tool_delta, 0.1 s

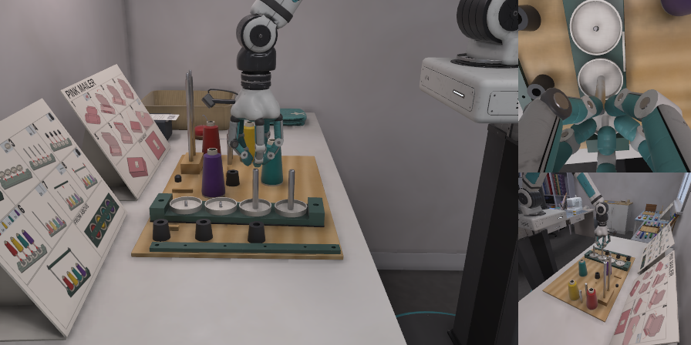R -6 326 963, -1 100 0, 88 0 47, 18, tips 0 -17 146, 15 -7 146, 11 12 146, -8 15 146, -16 -3 146. Base. Camera 471, 0 35 94, 100 -1 0

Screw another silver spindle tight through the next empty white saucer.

R530508483499500476502t500500500i501501501m500502500r498500501l499499501 B500500500
